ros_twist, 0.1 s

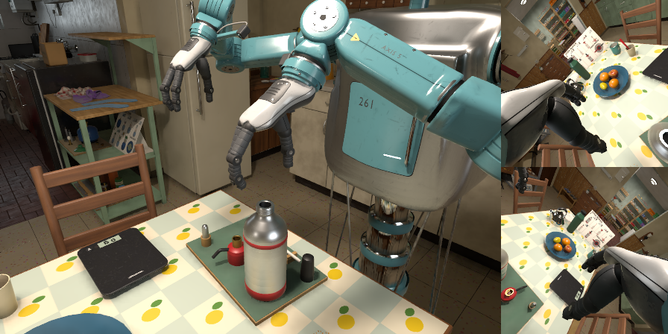R 479 -264 414, 0 0 -100, 99 16 0, 83, tips 15 -3 124, 24 93 126, 6 97 125. L 525 57 373, 0 0 -100, -100 0 0, 85, tips 15 4 124, 21 -96 125, 4 -97 125. Base. Camera 814 421 594, -53 -73 -42, -80 59 -2

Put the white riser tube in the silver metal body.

right_twist: {linear: {x: -0.046, y: 0.157, z: 0.078}, angular: {x: -0.01, y: 0.00, z: 1.00}}
right_gripper: {position: 0.063}
right_thumb: {thumb_x: 0.001, thumb_y: 0.031, thumb_z: -0.001}
right_index: {index_x: 0.000, index_y: -0.041, index_z: 0.001}
right_middle: {middle_x: 0.000, middle_y: -0.043, middle_z: 0.000}
left_twist: {linear: {x: -0.205, y: -0.146, z: -0.056}, angular: {x: 0.00, y: 0.00, z: 0.00}}
left_gripper: {position: 0.064}
left_thumb: {thumb_x: 0.000, thumb_y: -0.028, thumb_z: -0.001}
left_index: {index_x: 0.000, index_y: 0.032, index_z: -0.001}
left_middle: {middle_x: 0.000, middle_y: 0.042, middle_z: 0.000}
cmd_vel: {linear: {x: 0.000, y: 0.000}, angular: {z: 0.00}}
